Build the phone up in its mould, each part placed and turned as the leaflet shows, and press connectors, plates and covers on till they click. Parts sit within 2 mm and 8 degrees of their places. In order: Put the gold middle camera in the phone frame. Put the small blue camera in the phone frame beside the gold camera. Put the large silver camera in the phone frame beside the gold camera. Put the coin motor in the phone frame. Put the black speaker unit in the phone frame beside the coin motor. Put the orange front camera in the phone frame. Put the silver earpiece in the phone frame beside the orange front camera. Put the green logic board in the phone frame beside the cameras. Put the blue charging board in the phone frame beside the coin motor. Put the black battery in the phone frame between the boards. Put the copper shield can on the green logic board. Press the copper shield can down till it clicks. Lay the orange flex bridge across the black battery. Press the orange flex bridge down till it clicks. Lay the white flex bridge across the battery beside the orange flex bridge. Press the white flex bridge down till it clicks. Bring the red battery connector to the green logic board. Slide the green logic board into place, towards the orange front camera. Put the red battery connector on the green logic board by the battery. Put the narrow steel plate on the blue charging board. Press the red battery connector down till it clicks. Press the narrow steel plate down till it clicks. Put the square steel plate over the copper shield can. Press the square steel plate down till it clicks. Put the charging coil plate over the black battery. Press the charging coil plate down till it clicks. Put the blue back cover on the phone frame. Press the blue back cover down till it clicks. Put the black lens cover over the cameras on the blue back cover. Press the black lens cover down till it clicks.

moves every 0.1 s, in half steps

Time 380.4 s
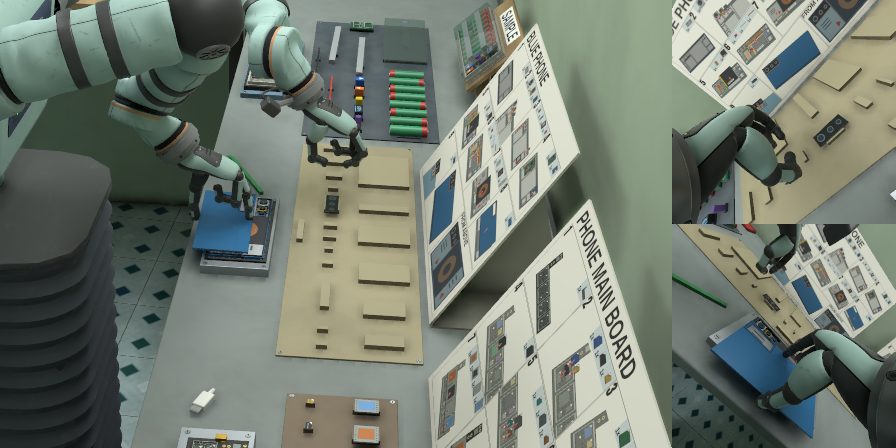C530 R470700599506600500600494499043t513501605i513578606m505537555e468608550 L510698632500600500400500505012t514478591i514443592m505464562e463630700

Rm500501498
hold
Rt500502499i500499500
Rt500500499i500501500m500500502
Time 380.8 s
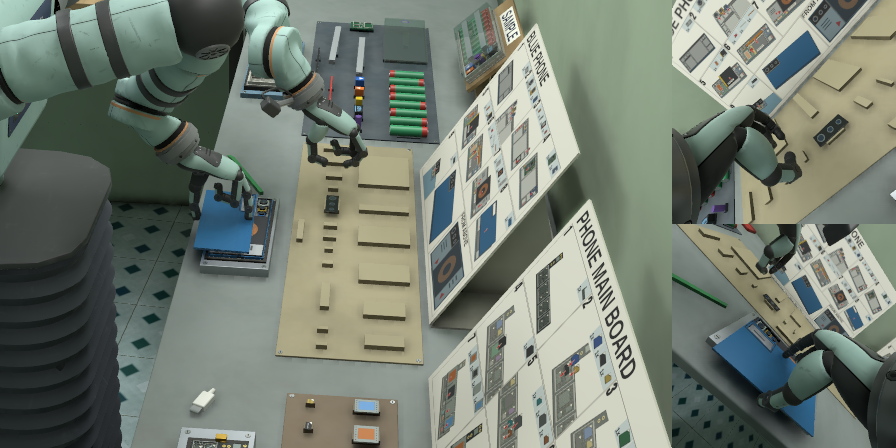C530 R470700599506600500600494499042t513503605i513577606m505538553e468608550 L510698632500600500400500505012t514478591i514443592m505464562e463630700

Rt500499500m500499503
Rt500498500i500502500m500499504
Rt500498500m500499503
Rt500496500i500504499m500499506
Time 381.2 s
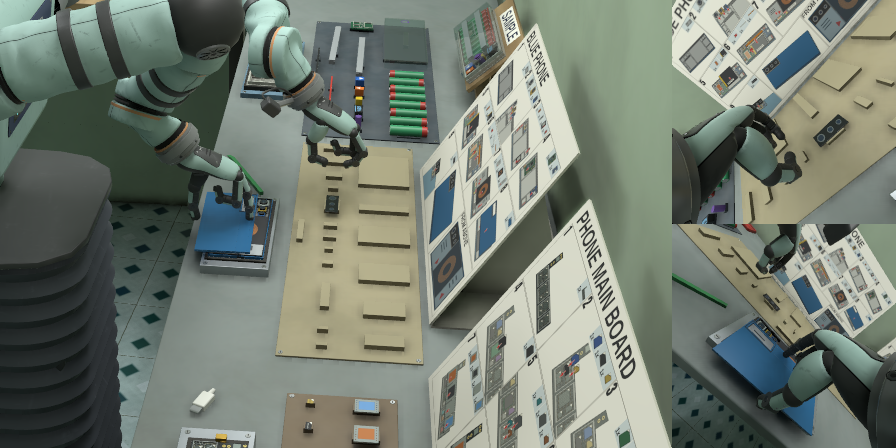C530 R470700599506600500600494499044t513501604i513578606m505537557e468608550 L510698632500600500400500505012t514478591i514443592m505464562e463630700

Rt500496500i500504499m500500505
Rm500500504
R496498499501500496500
R496498499499500494500i500500499
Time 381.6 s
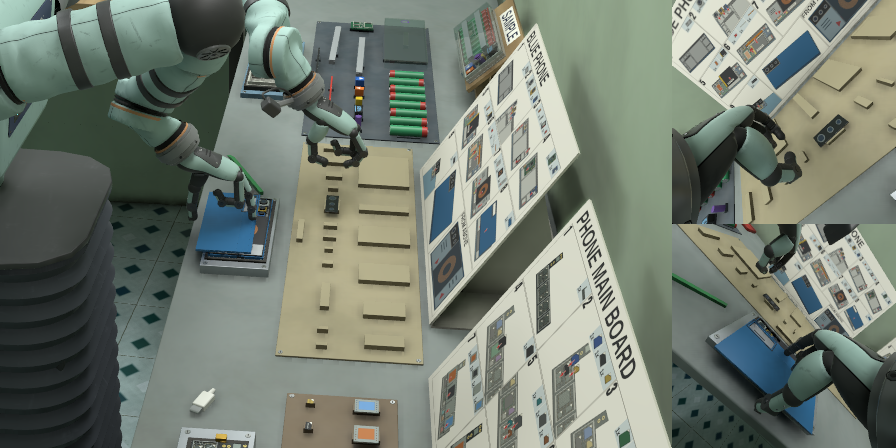C530 R470701599506600500600494499049t513497604i513582605m505536562e468608551 L510698632500600500400500505012t514478591i514443592m505464562e463630700

R496498499499500492500i500499500
R496498497501500492500t500497500i500502500e495496517
R496498497501500496500t500493499i500507499e496496512
Ri500506499e497494506
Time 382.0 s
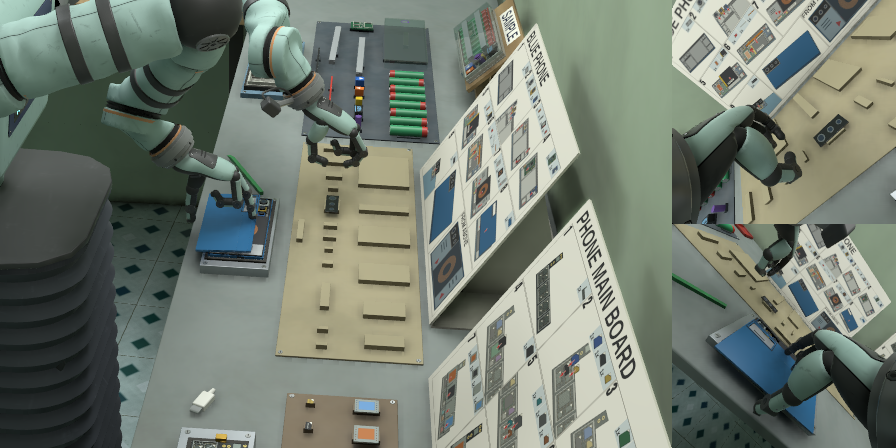C530 R470701598512599500599488499054t513494604i512585605m505536562e467607554 L510698632500600500400500505012t514478591i514443592m505464562e463630700

hold
hold
hold
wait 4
L498496500
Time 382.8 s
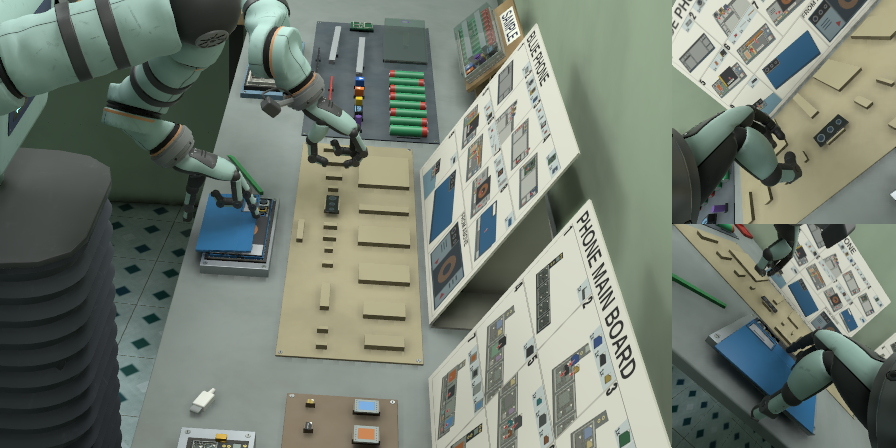C530 R470701598511599500599489498059t513490603i512588604m505536562e466606555 L510698632500600500400500505012t514478591i514443592m505464562e463630700

R498494500 L498496512
R498488500 L500494528
R498482498 L500492549
R498482498500502500500 L500494565
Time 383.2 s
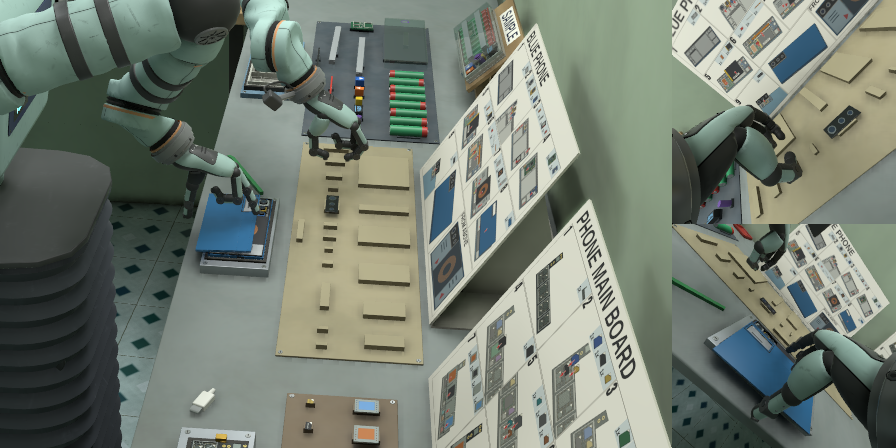C530 R470699598511599500599489499059t513490603i512588604m505536562e466605554 L511697638500600500400500505012t514478591i514443592m505464562e459629705

R496488499500510500500 L501496571
R494494499500522502500 L501498567
R490498498500538502500 L500500549
R488500496502550502500 L500500528
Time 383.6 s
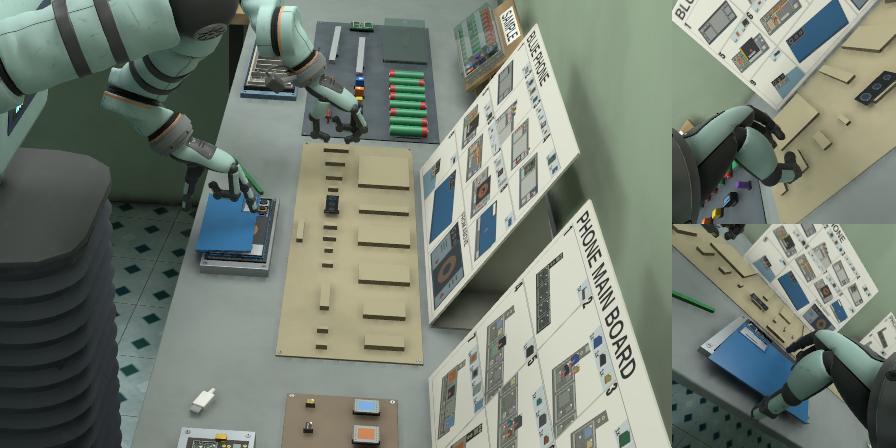C530 R469698599510599498598490486059t513490603i513588604m505536562e466605557 L511697651500600500400500505012t514478591i514443592m505464562e451627713

R486500496501558504500 L500500512
R486498496501562504500e506532515
R486498496503562505500 Le505496497
R486500496503562505500
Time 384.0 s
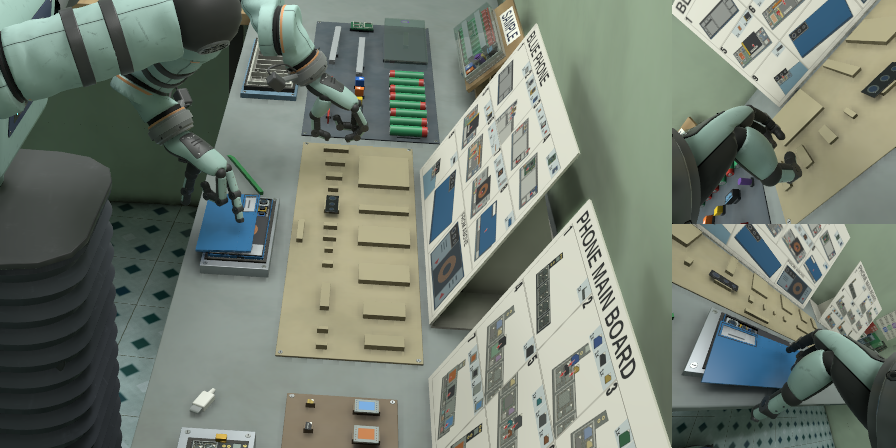C530 R466698598505600496579494439059t513490603i513588604m505536562e467611560 L511698654500600500400500505012t514478591i514443592m505464562e450627714

R485498495502564502500
R484498497504564503500 L496496499
R486500498504562503500
R486500496504562503500
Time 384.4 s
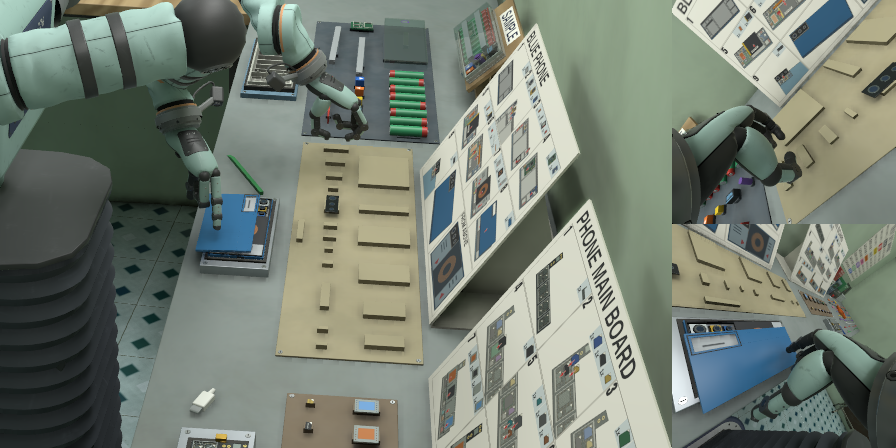C530 R463698598501600497541497409059t513490603i513588604m505536562e468618561 L511698654500600500400500505012t514478591i514443592m505464562e450626714

R486500496504558501500
R489500494504550501500
R490498496504536501500
R492498497502524500500e504522488
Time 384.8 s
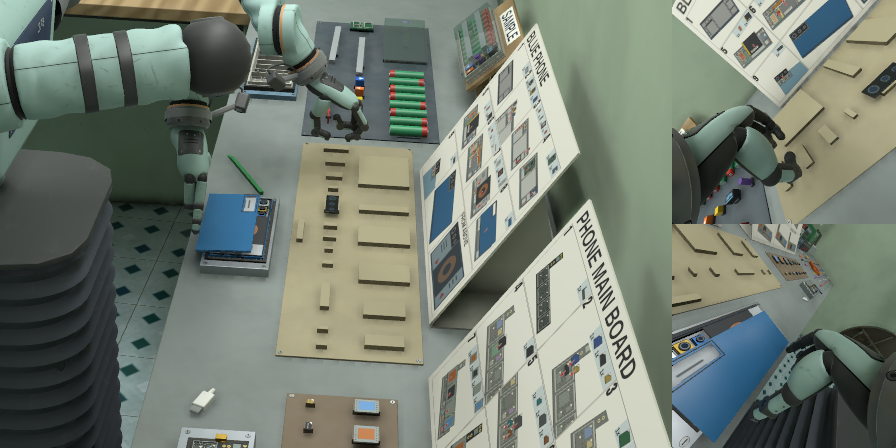C530 R461699597500600500504500400059t513490603i513588604m505536562e469624557 L511698654500600500400500505012t514478591i514443592m505464562e450626714

hold
R496498497500502500500
hold
hold
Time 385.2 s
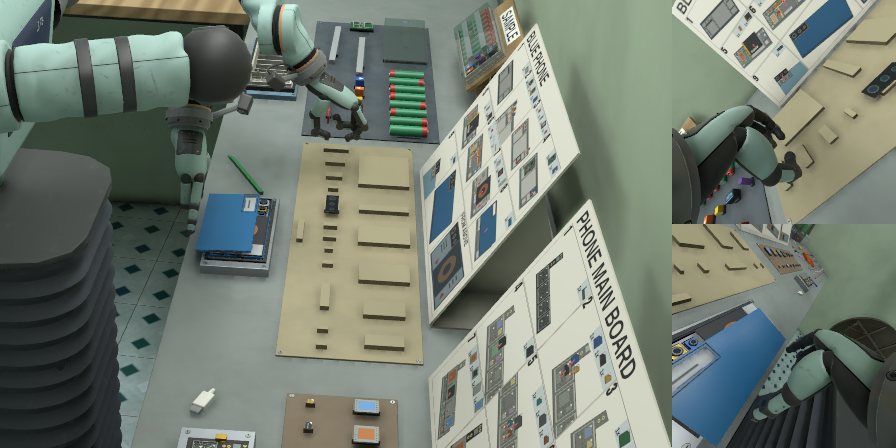C530 R460699597500600500499500400059t513490603i513588604m505536562e470625557 L511698654500600500400500505012t514478591i514443592m505464562e450626714

hold
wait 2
R504502499498502500500
R510506500494504499500
R506508499
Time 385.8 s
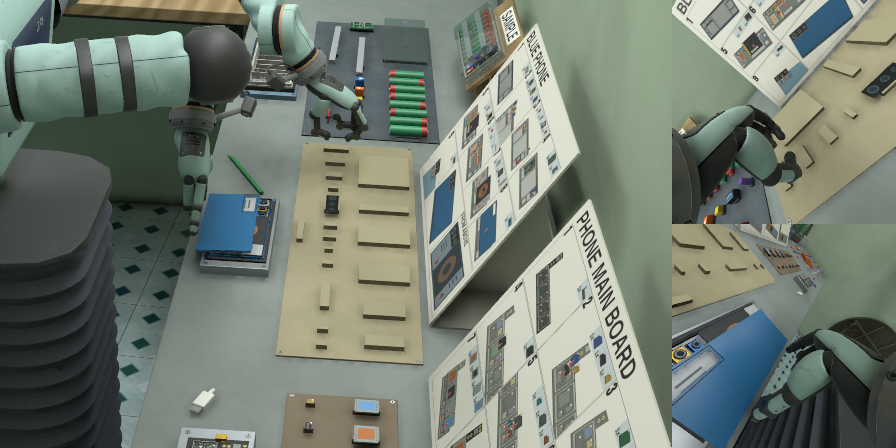C530 R462700597500600497498497400059t513490603i513588604m505536562e469626558 L511698654500600500400500505012t514478591i514443592m505464562e450626714

R500506498
R498504498
hold
R498500498
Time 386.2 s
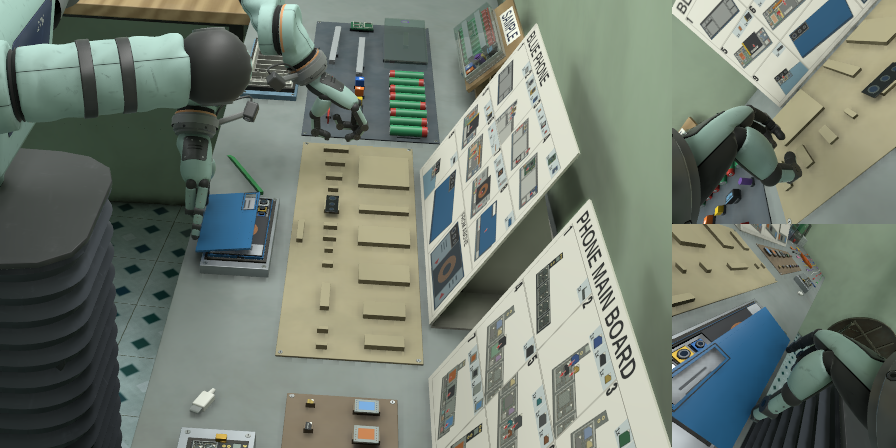C530 R462701597500600497498497400059t513490603i513588604m505536562e469627558 L511698654500600500400500505012t514478591i514443592m505464562e450626714

hold
R498500500
R498500500
R498500498
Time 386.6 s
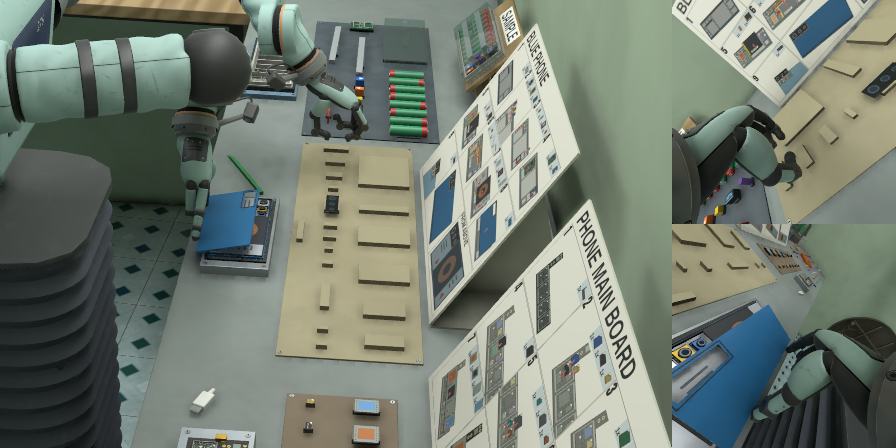C530 R462702597500600497498497400059t513490603i513588604m505536562e469627558 L511698654500600500400500505012t514478591i514443592m505464562e450626714

hold
hold
hold
hold
hold
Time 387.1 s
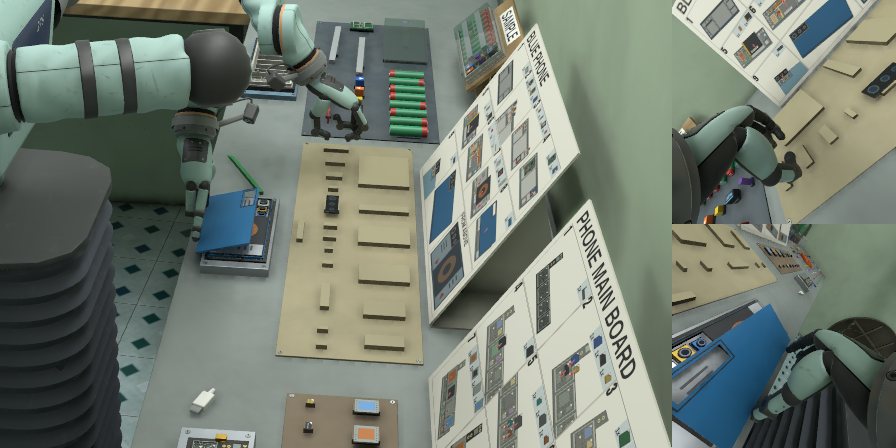C530 R462702597500600497498497400059t513490603i513588604m505536562e469627558 L511698654500600500400500505012t514478591i514443592m505464562e450626714

R496496497
R496494497500502498500
hold
R502496498
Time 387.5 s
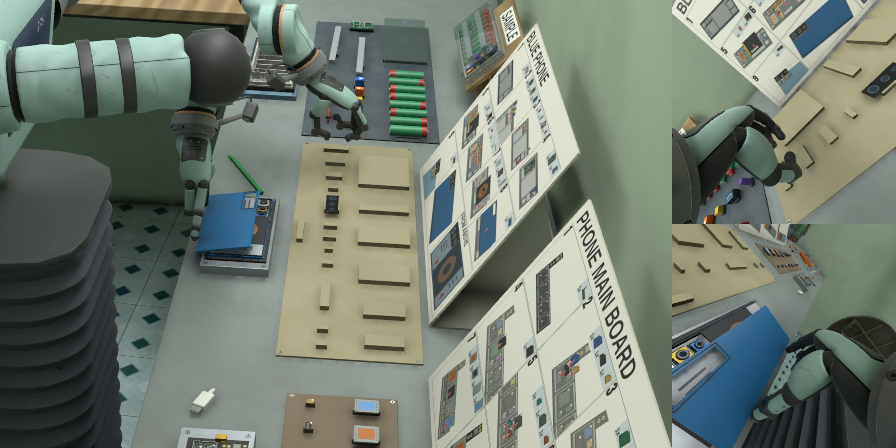C530 R462701597501600497497497400059t513490603i513588604m505536562e469627558 L511698654500600500400500505012t514478591i514443592m505464562e450626714

R504496499
R504496499
R502498498
R502498498500502500500
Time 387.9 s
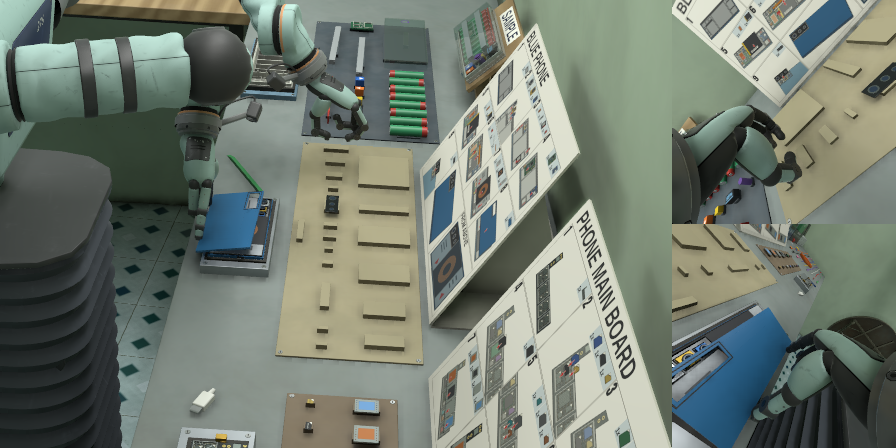C530 R463701597501600497497497400059t513490603i513588604m505536562e469626558 L511698654500600500400500505012t514478591i514443592m505464562e450626714

R503496496
R503496496
R504496499
hold
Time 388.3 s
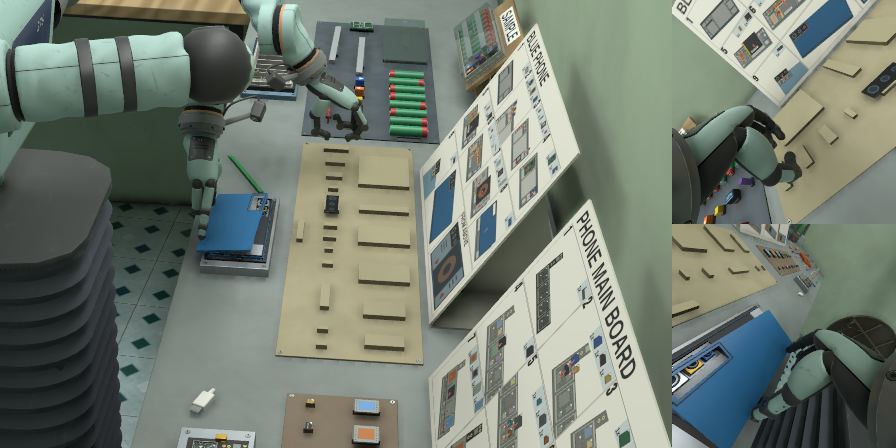C530 R465701597500600497496497400059t513490603i513588604m505536562e469626558 L511698654500600500400500505012t514478591i514443592m505464562e450626714

R500498498
hold
hold
hold
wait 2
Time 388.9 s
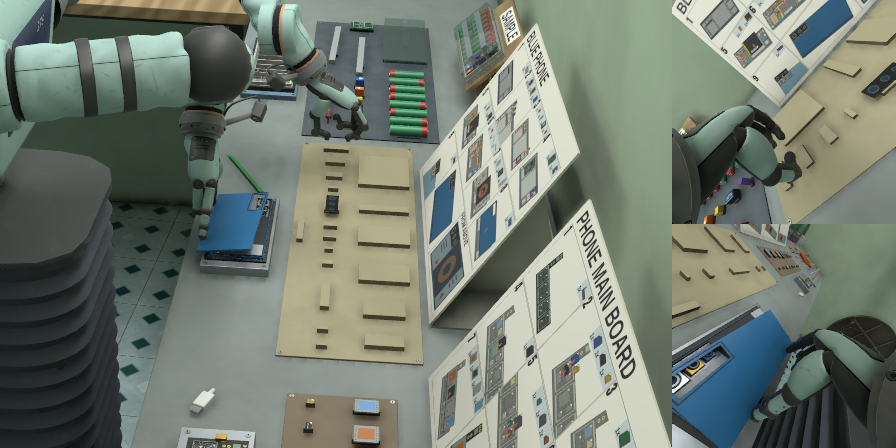C530 R465701597500600497496497400059t512490603i513588604m505536562e469626558 L511698654500600500400500505012t514478591i514443592m505464562e450626714

Rt501501499
Rt501501500
Rt501502500
Rt501502500
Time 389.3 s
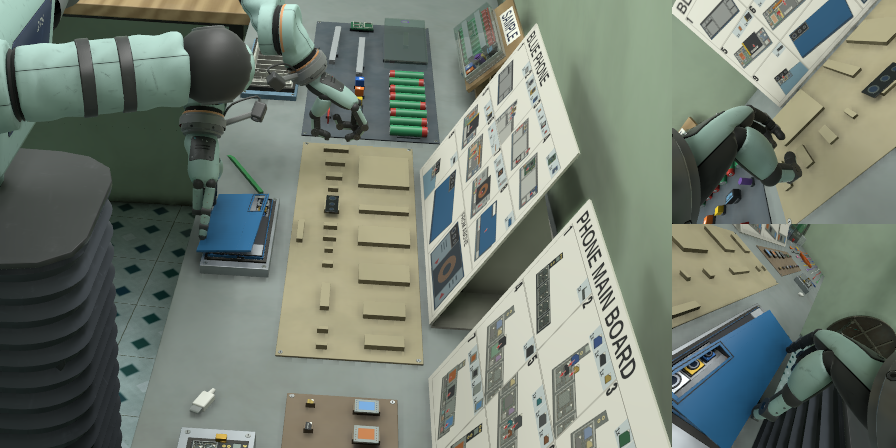C530 R465701597500600497496497400058t513491603i513588604m505536562e469626558 L511698654500600500400500505012t514478591i514443592m505464562e450626714

Rt501503500
Rt501504501
hold
hold
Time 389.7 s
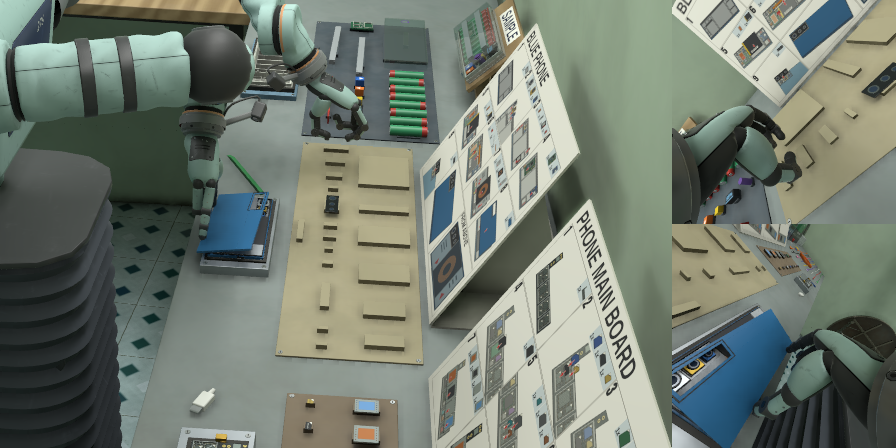C530 R465701597500600497496497400055t513494603i513588604m505536562e469626558 L511698654500600500400500505012t514478591i514443592m505464562e450626714

hold
hold
hold
Rt500500499
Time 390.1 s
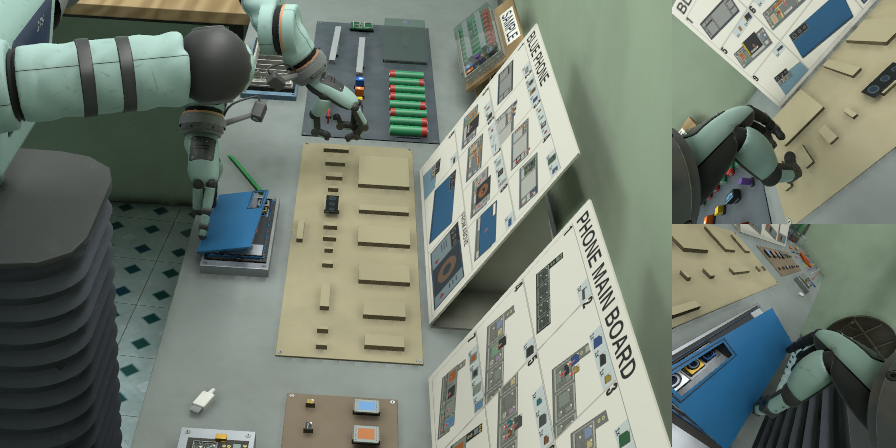C530 R465701597500600497496497400055t513495604i513588604m505536562e469626558 L511698654500600500400500505012t514478591i514443592m505464562e450626714

hold
hold
hold
hold
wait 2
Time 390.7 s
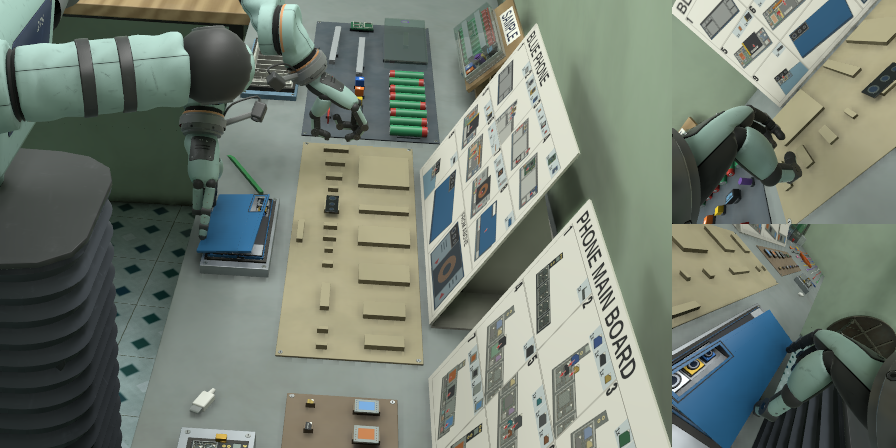C530 R465701597500600497496497400055t513494603i513588604m505536562e469626558 L511698654500600500400500505012t514478591i514443592m505464562e450626714

hold
Rt501500500
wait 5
R498496498
R498494498
R498494498t500500501
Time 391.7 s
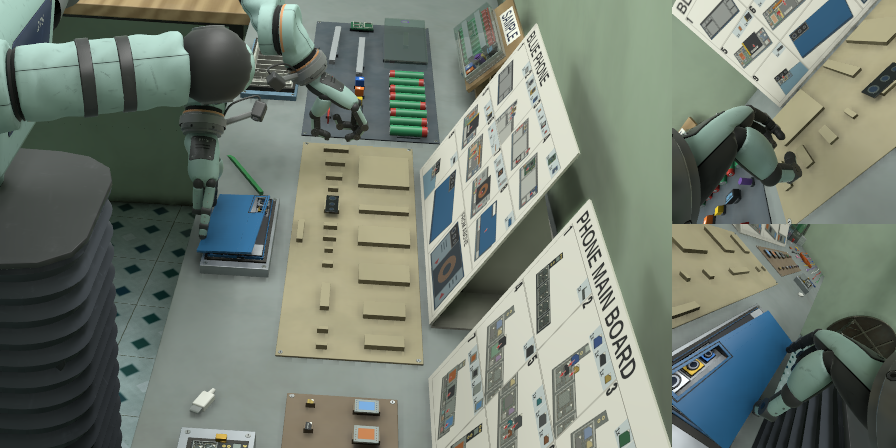C530 R465701597500600497496497400055t514494603i513588604m505536562e469626558 L511698654500600500400500505012t514478591i514443592m505464562e450626714

R496494499500502500500t499497501
R488496498502508502500t499496501
R484500497502512502500
R488504498502510500500
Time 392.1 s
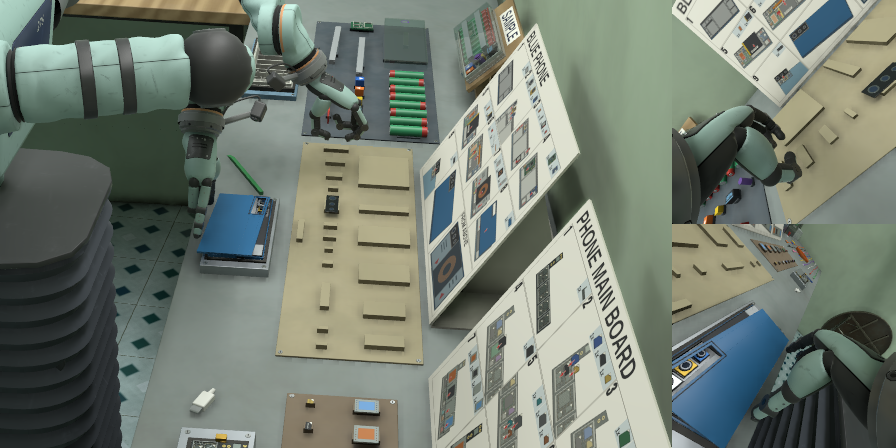C530 R463701597499600498491498400059t513490604i513588604m505536562e470627557 L511698654500600500400500505012t514478591i514443592m505464562e450626714

R494506499
R496506497
R498504498
R500500498500498500500
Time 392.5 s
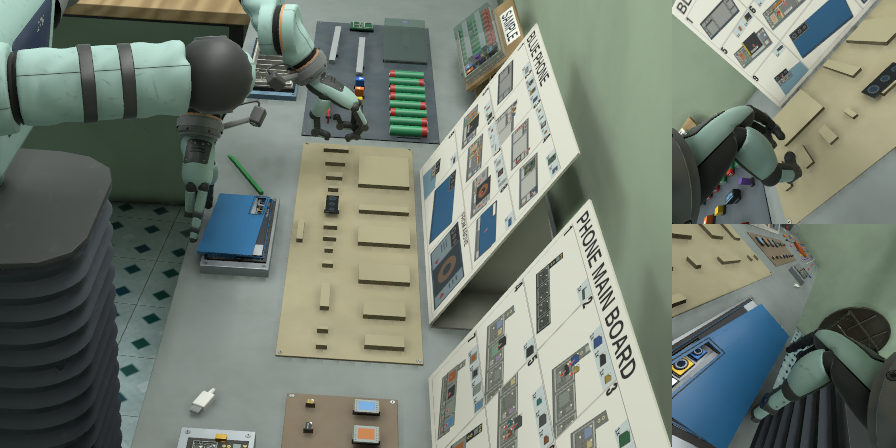C530 R463702597499600498489498401059t513490603i513588604m505536562e470629557 L511698654500600500400500505012t514478591i514443592m505464562e450626714

R502498498
R504496499502496500500
R504496499
R505498497500496498500
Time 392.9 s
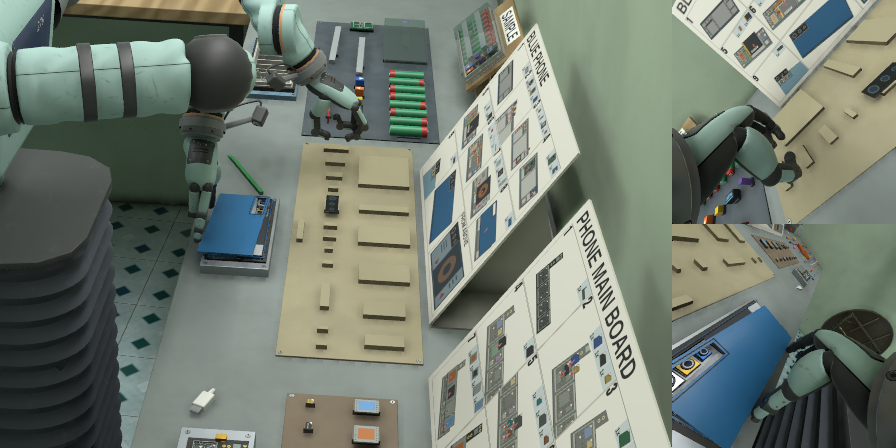C530 R464702597499600499491499400059t513490603i513588604m505536562e470628557 L511698654500600500400500505012t514478591i514443592m505464562e450626714

R505498497
R502498498500496500500
R502496498500496500500
R504496499500496500500
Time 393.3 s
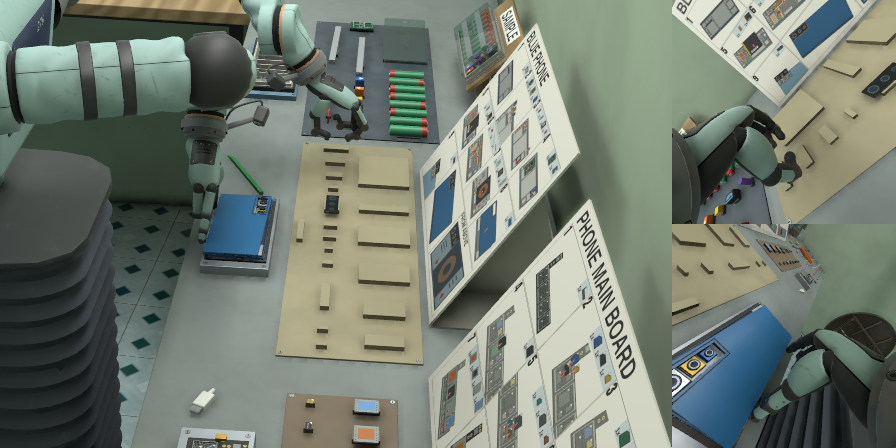C530 R465702597499600499494499400059t513490603i513588604m505536562e470627557 L511698654500600500400500505012t514478591i514443592m505464562e450626714

hold
R500498498500498500500
hold
hold
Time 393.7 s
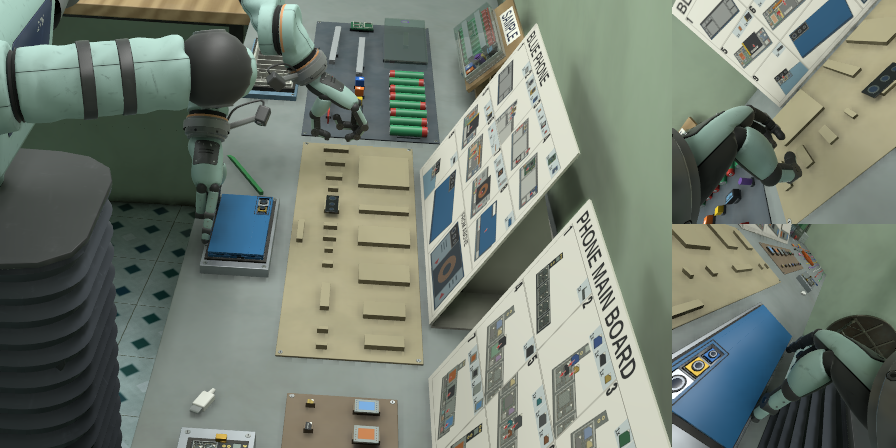C530 R466702597499600498496498400059t513490603i513588604m505536562e470627557 L511698654500600500400500505012t514478591i514443592m505464562e450626714

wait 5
R496496497
R494494497
R494490499
R496486499
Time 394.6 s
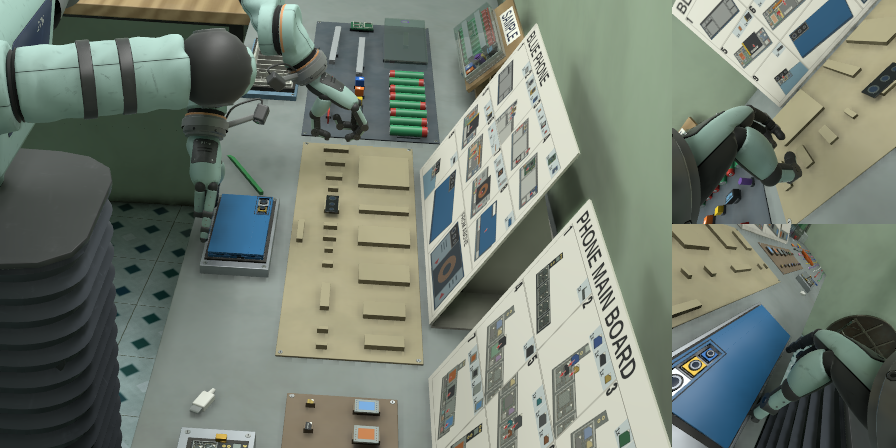C530 R465701597499600499496499400059t513490603i513588604m505536562e470626557 L511698654500600500400500505012t514478591i514443592m505464562e450626714

R496484497
R498484498t500503501i500494501
R501486496500492500500t500508500i500487495
R501490494500484500500t500511496i500484488
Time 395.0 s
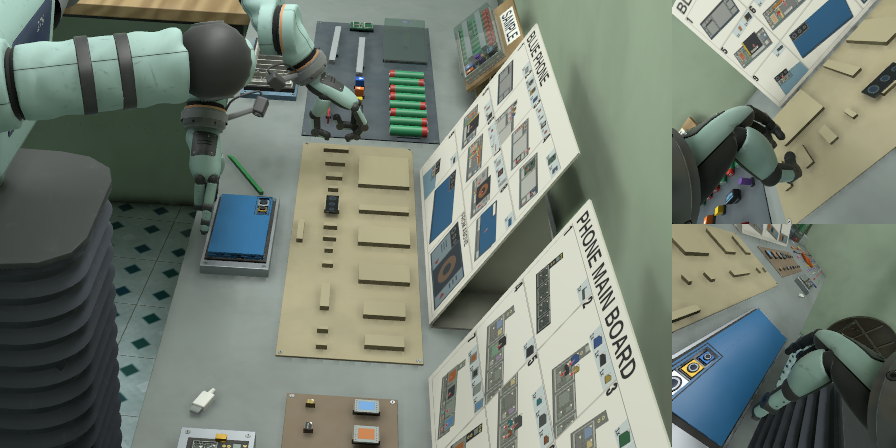C530 R465699597499600499498499400052t513494604i513581604m505536562e470624557 L511698654500600500400500505012t514478591i514443592m505464562e450626714

R504492490502474498500t500512490i500488487e501490492
R508494489502462498500t500511487i500492492
R508494487502456500500t500510490i500497497
R508494485502454500500t500501499
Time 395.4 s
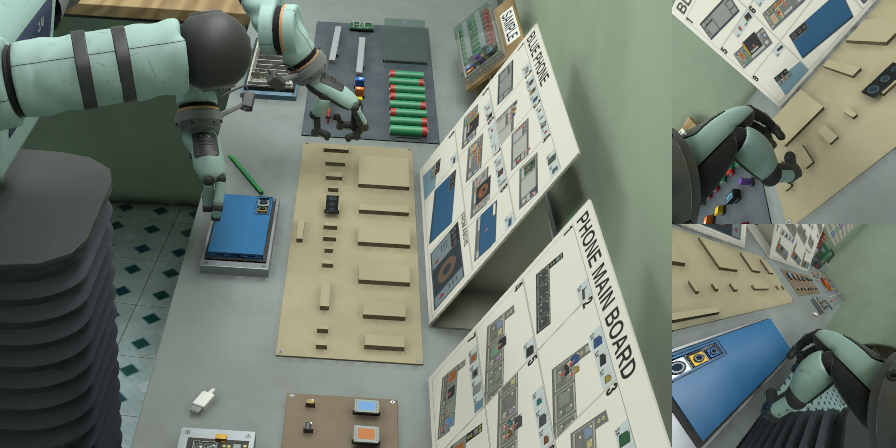C530 R467698595500600500525500403030t513509593i513567592m505536562e470620555 L511698654500600500400500505012t514478591i514443592m505464562e450626714

R508496485502454500500t500503499i501496499m500500498
R510496487502454500500t500502498i500499500m500501500
R510496487504454503500t500501498i500499500
R510496485504454503500t500503499i500497500m500500499
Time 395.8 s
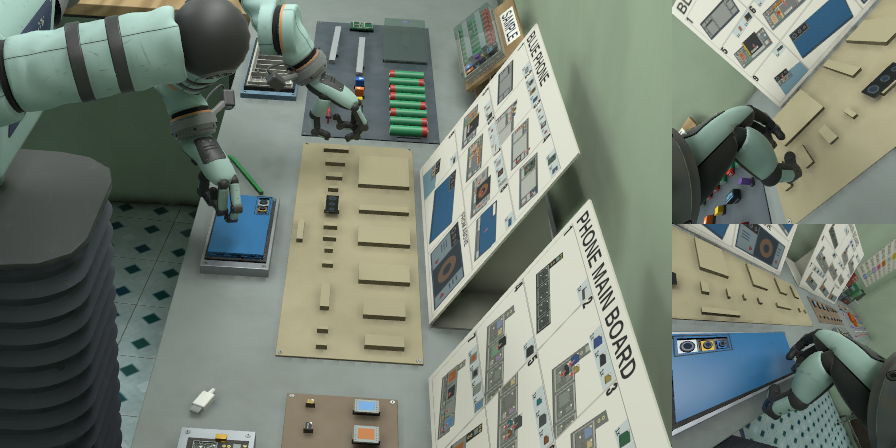C530 R470697592498600502557502418027t513512591i513565591m505537562e469614551 L511698654500600500400500505012t514478591i514443592m505464562e450626714

R508498485502454500500t500501499i500501500m500500501
R508500487502454500500e501492466
R510500487502454502500m500500501
R510500485502454502500
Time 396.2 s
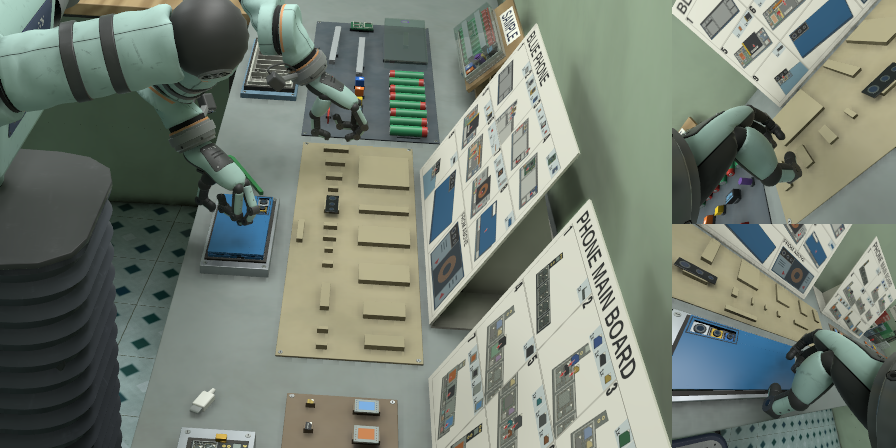C530 R472698590496600502583504444026t513513590i513566591m505537562e469611543 L511698654500600500400500505012t514478591i514443592m505464562e450626714

R510500487502458500500
R508502489502462500500
R503502492502472500500
R501500494500484500500
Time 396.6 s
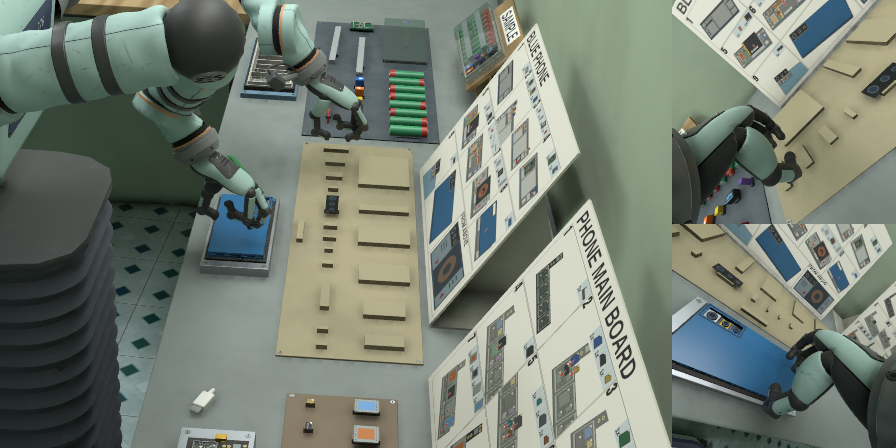C530 R474699588495600502595505469026t513513590i513566591m505537562e469609537 L511698654500600500400500505012t514478591i514443592m505464562e450626714

R501498496500492500500
hold
hold
hold
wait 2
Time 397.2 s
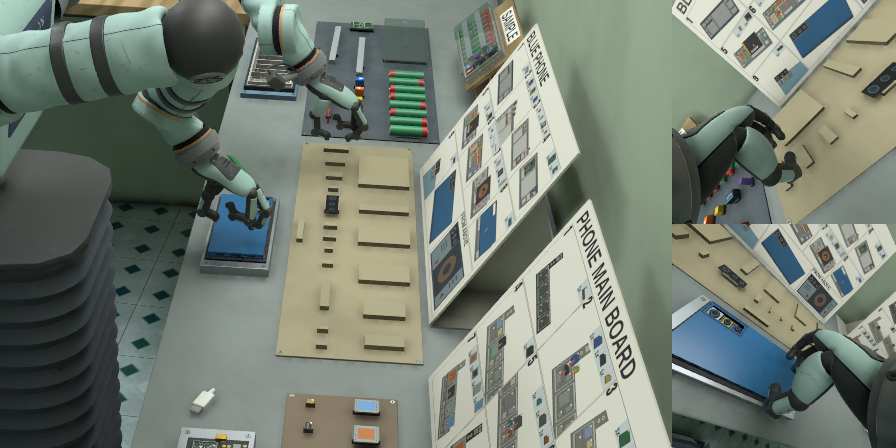C530 R474699587495600502596506473026t513513590i513566591m505537562e469609536 L511698654500600500400500505012t514478591i514443592m505464562e450626714

R489504518501500504500
R482508538502500511500
R479508545504500511500
R481508544504500511500
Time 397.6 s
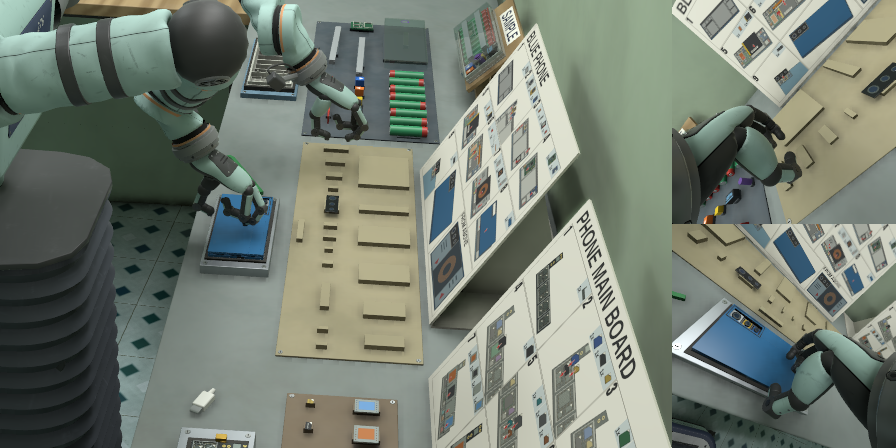C530 R471701594489599503596512473026t513513590i513566591m505537562e469612541 L511698654500600500400500505012t514478591i514443592m505464562e450626714

R488506524
R495504505
R498502498
R496502497
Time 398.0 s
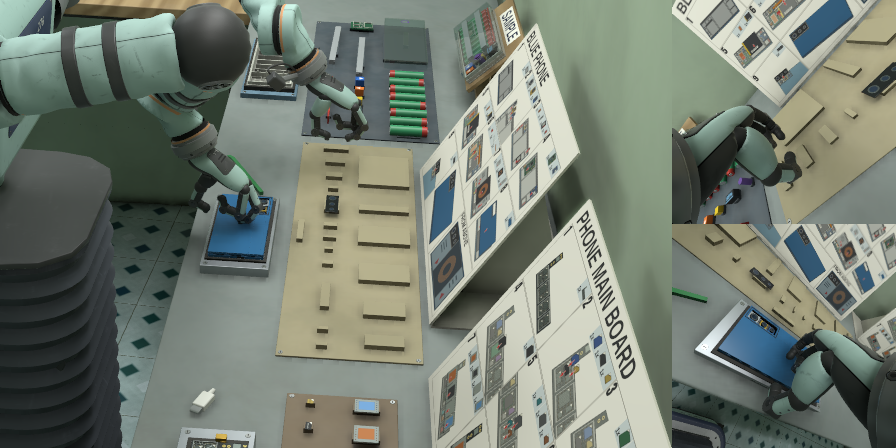C530 R470702598486599504595515473026t513513590i513566591m505537562e470614543 L511698654500600500400500505012t514478591i514443592m505464562e450626714

R498500498
hold
Ri500500501
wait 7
R498504498
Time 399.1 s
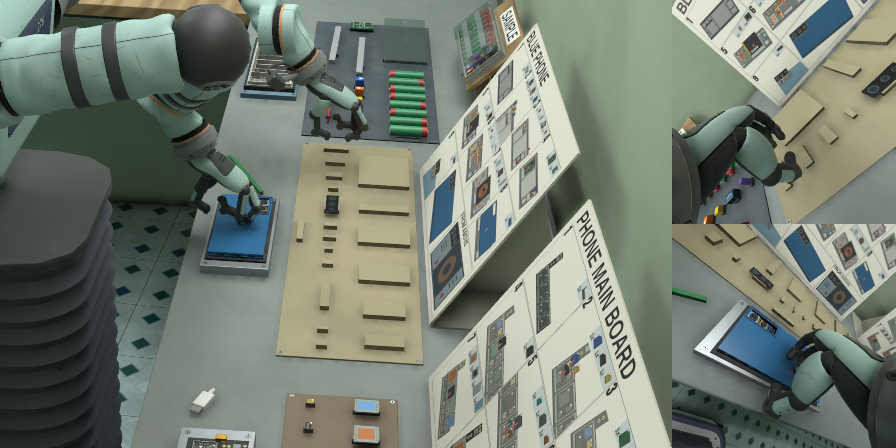C530 R470703598486599504595514473026t513513590i513566591m505537562e470614543 L511698654500600500400500505012t514478591i514443592m505464562e450626714

R498510498i499501501
R498514498
R496518499
R496520499498500502500i499503503
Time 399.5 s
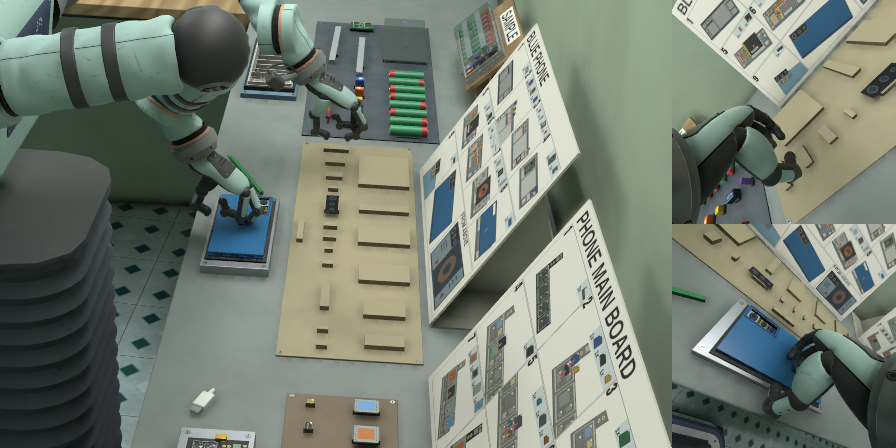C530 R470704597488599504595513473025t513513590i514564589m505537562e470615543 L511697654500600500400500505012t514478591i514443592m505464562e450626714

R496520499
R496520499i499502504
hold
R496518499501500506500i499503505
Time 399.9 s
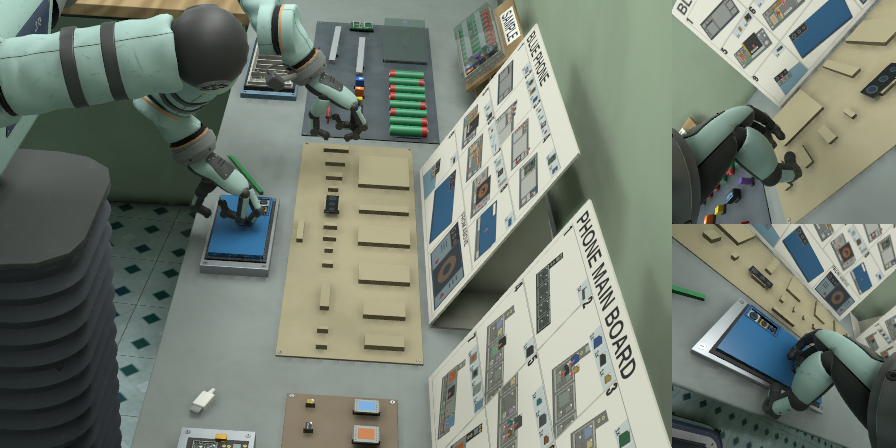C530 R471704597489599503595511472025t513513590i514564588m505537562e470615545 L511698654500600500400500505012t514478591i514443592m505464562e450626714

Ri499503506
R496516499
R496512499i498504507
R496506499i498505507
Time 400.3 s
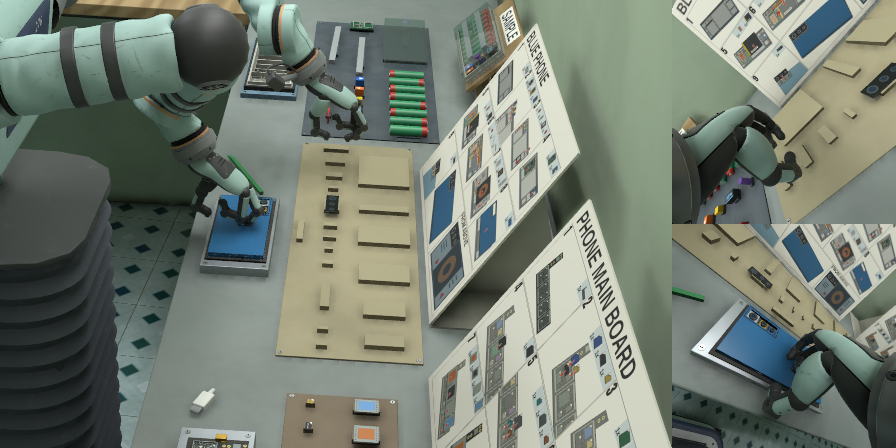C530 R471704597489599504595512472025t513513590i514564590m505537562e470615544 L511698654500600500400500505012t514478591i514443592m505464562e450626714

R496502499i498506507
R494500499i498507506
R494500497i498508505
R496502497
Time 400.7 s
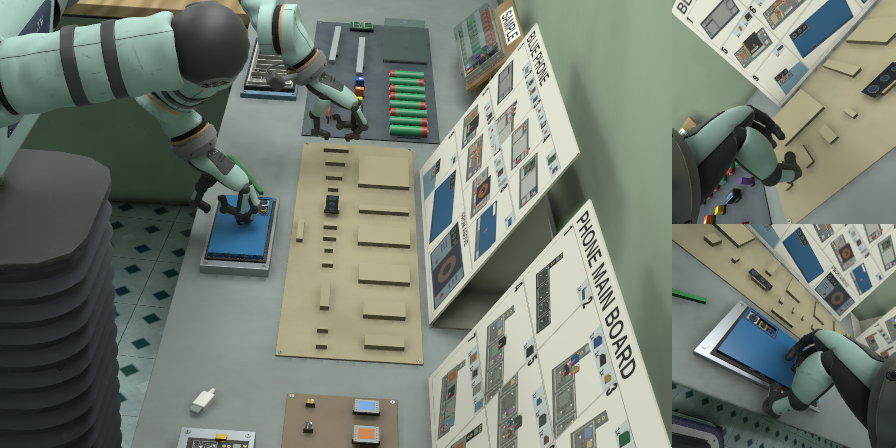C530 R470702598487599504595513472026t513513590i513565594m505537562e470614544 L511698654500600500400500505012t514478591i514443592m505464562e450626714

Ri498507502
R499502496i499508502
R499500496i499507501
R499496496
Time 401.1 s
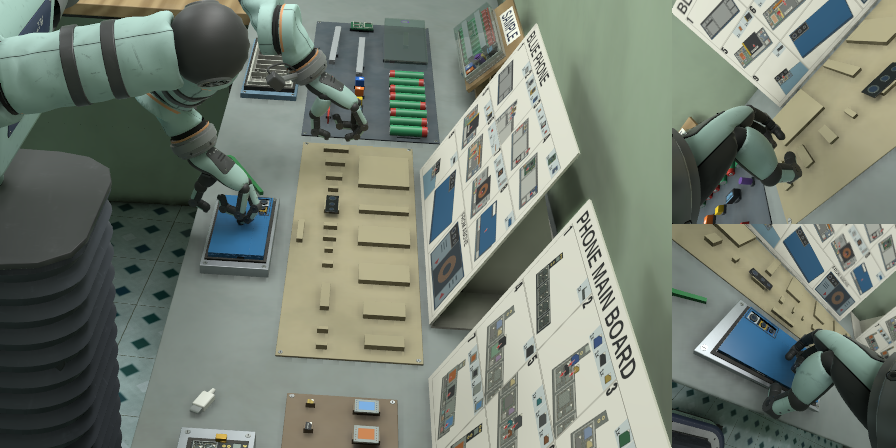C530 R470702598487599504595514472027t513513590i513568594m505537562e470614543 L511698654500600500400500505012t514478591i514443592m505464562e450626714

R498490498i499506500
R498486498
R498488498i500497498
Ri501495497
